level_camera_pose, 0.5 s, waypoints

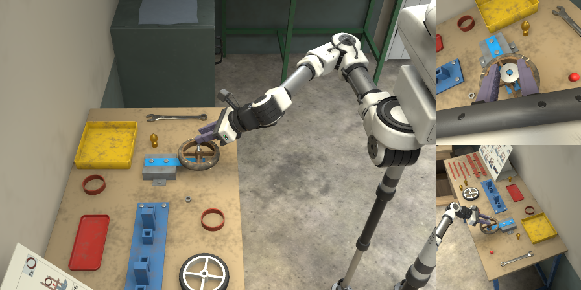R -47 870 944, -78 59 21, 26 -1 97, 28. Base. Camera 1013, 0 69 72, 100 0 0
R488717486422559521526499597028 B500500500

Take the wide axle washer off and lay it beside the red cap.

R501731504424559528534499594000
